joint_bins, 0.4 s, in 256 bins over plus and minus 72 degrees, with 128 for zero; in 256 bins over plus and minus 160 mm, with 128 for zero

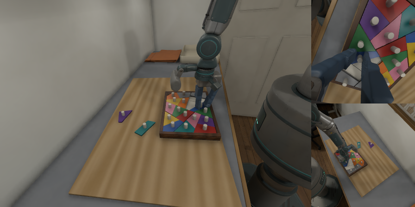R joints -18 31 136 2 12 68, 388 118 45, 3 1 -100, 78 63 3, 19. Torso joints 174. Base. Camera 222 606 428, 52 -62 -59, -80 -59 -8

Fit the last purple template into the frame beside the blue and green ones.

128 121 127 127 136 129 55 128 128 128 128
